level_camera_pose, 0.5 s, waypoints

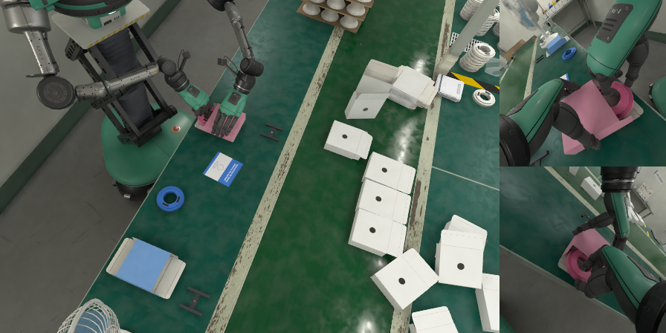R -118 1007 815, -1 100 0, 93 0 -37, 8, tips 15 32 124, 16 64 125, 7 45 63, -10 43 55, -22 42 51. L -32 1002 777, -15 99 0, 46 6 88, 96, tips 15 18 121, 21 -112 122, 4 -108 124, -13 -107 122, -28 -106 101. Base. Camera 1039, 5 86 50, 100 -6 0
R471752454499600500593500463008t500500500i500500500m500500500r500500500l500500500 L492751444485599500546506588096t500500500i500500500m500500500r500500500l500500500 B500500500

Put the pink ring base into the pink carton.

R472752453524597491590475464009t500499500i500501500 L492752445486599502547504588096t496488503i500506502m500504501r500504501l500500501
